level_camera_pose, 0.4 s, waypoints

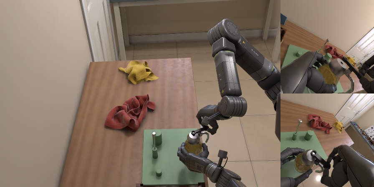R 185 997 902, 0 100 -1, -52 0 85, 9, tips 18 30 106, 18 63 108, 6 45 63, -10 43 56, -22 42 51. L 132 1058 871, 5 25 97, 100 -1 -5, 65, tips 16 -8 125, 21 -85 125, 4 -92 126, -12 -88 122, -27 -84 109. Camera 1164, -5 66 75, 100 8 0
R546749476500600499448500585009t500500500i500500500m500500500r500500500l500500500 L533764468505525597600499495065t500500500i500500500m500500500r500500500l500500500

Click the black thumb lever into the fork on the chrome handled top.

R547750474499600500451499587000t501508496i502490495r500499500l501500500 L533765468504525597600499496050t502466494i499520498m500511499r501504500
